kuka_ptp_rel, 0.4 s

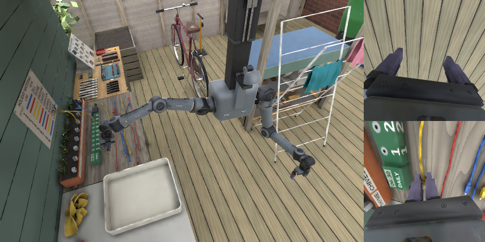R joints -11 121 -54 41 -39 56 53, 174 -951 858, 7 -30 -95, -25 92 -30, 12. L joints 14 4 20 84 -8 -99 -12, 496 392 442, 0 0 -100, 0 100 0, 94. Torso joints 103. Base. Camera 1085 -519 1976, -67 7 -74, 20 98 -9

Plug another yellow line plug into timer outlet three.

R: PTP_REL {A1 18.02, A2 10.86, A3 -13.26, A4 26.57, A5 11.16, A6 -32.66, A7 -18.48}
R: GRIP(0.0)
L: PTP_REL {A1 0.27, A2 0.06, A3 -0.11, A4 -0.30, A5 0.04, A6 0.08, A7 0.07}
